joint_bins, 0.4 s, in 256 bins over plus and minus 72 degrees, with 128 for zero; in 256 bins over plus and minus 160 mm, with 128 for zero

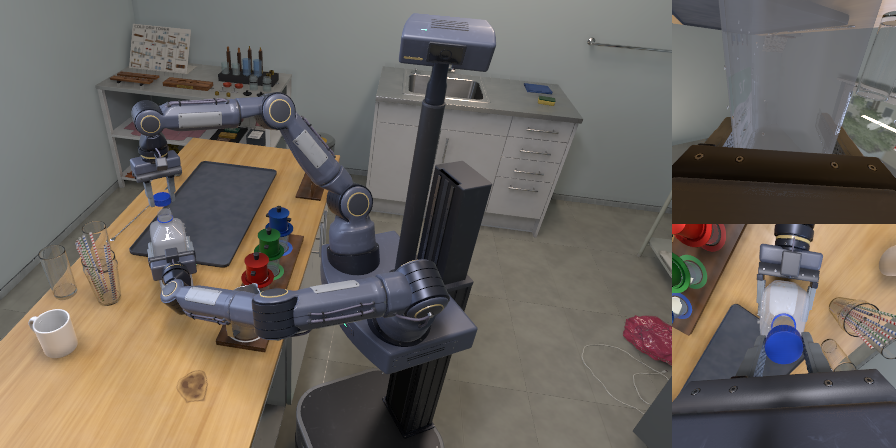R joints -1 36 3 52 -22 93 -99, 573 -276 303, 0 0 -100, 98 20 0, 43. L joints -4 90 43 53 42 42 59, 572 -281 149, -2 -100 0, 100 -2 0, 89. Torso joints 578. Base. Camera 600 871 992, -35 -75 -57, -92 38 6

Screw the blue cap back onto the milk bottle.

129 128 128 131 128 125 128 88 128 128 128 128 128 128 128 199 128 128 128 128
